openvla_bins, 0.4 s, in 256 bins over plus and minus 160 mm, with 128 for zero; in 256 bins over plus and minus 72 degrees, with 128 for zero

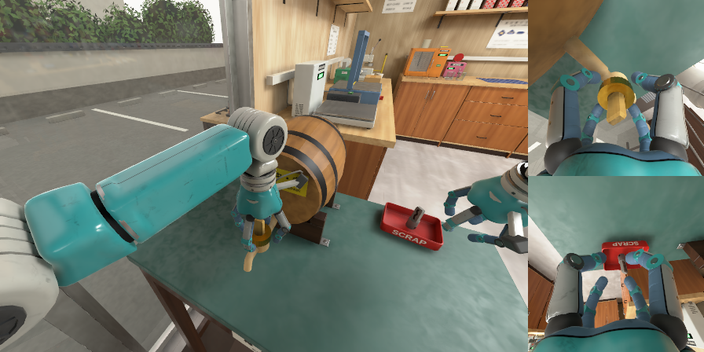R 395 94 391, 8 60 80, -23 -76 60, 40, tips 0 -27 123, 27 0 123, 0 27 123, -27 0 123. L -9 116 407, 1 83 55, 92 21 -34, 58, tips 0 36 123, 36 0 123, 0 -36 123, -36 0 123. Base. Head 2 34. Camera 450, 0 -83 -56

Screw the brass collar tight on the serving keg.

128 128 128 128 128 128 81 128 128 128 128 128 128 128 128 128 128 128 128 128 128 128 128 128 128 78 128 121 128 120 128 127 128 137 127 136 128 127 128 128 128 128 128
